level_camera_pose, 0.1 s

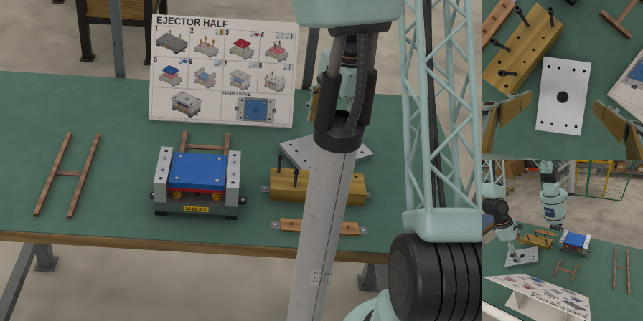R 293 1003 1375, -5 100 1, -47 -3 88, 156. Base. Camera 1069, 3 63 78, 100 -5 0
R573751594495600501453497588156 B500500500

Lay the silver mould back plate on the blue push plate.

R573751594496600502452496588156
